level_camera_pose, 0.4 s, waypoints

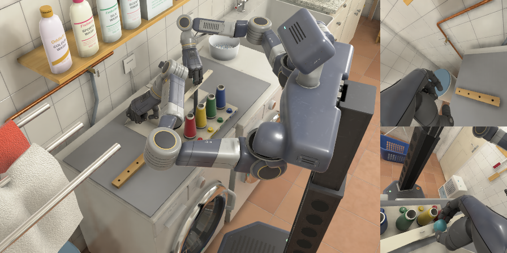R 26 993 1307, 0 100 0, 26 0 -96, 21, tips 14 29 124, 24 65 125, 6 65 125, -10 43 56, -22 42 50. L -163 929 984, 0 100 0, 99 0 16, 18, tips 17 -24 107, 17 -70 108, 6 -43 74, -10 -40 66, -21 -39 60. Base. Camera 1229, 0 70 72, 100 0 0
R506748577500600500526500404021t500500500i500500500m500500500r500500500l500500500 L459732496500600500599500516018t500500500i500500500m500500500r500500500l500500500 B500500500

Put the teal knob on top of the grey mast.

R506750577500600500526500404006t502510498i499495499m500495498 Li500499499m500500499r500500499
